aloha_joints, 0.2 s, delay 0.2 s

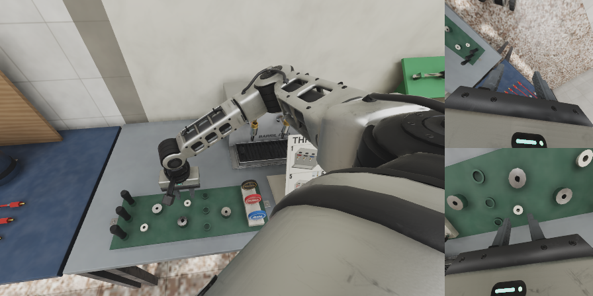R joints 74 37 -109 100 70 -65 105, 394 -149 812, 0 0 -100, 57 82 0, 35. L joints 115 79 -87 121 109 -110 46, 320 329 1159, 1 0 -100, 0 100 0, 61. Torso joints 473. Base. Head -42 47. Camera 99 -53 1346, 51 -45 -73, -66 -75 0
[2.005, 1.373, -1.519, 2.118, 1.903, -1.922, 0.803, 0.55, 1.283, 0.638, -1.905, 1.741, 1.227, -1.129, 1.828, 0.32, 0.473, 0.000, 0.000, 0.000, -0.726, 0.821]

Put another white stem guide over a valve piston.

[2.004, 1.373, -1.519, 2.118, 1.903, -1.922, 0.803, 0.55, 1.206, 0.597, -1.919, 1.667, 1.171, -1.075, 1.833, 0.32, 0.474, 0.000, 0.000, 0.000, -0.723, 0.821]
